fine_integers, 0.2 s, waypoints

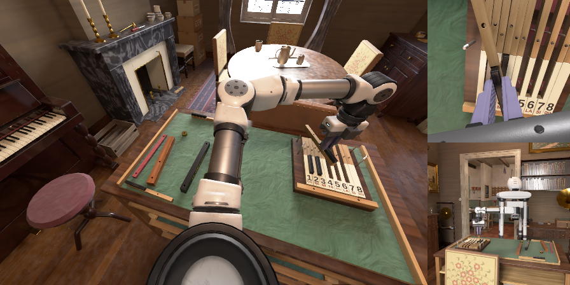R 614 -417 148, -1 1 -100, 7 -100 -1, 10. Base. Head -1 47. Camera 249 -1 573, 68 -1 -74, -2 -100 0
61418,-41659,14830,-31317,-1061,107,1046,0,0,0,-176,8287

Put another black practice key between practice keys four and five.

59570,-46449,10413,-30995,4912,2,9,-13,-27,-1,-154,8265
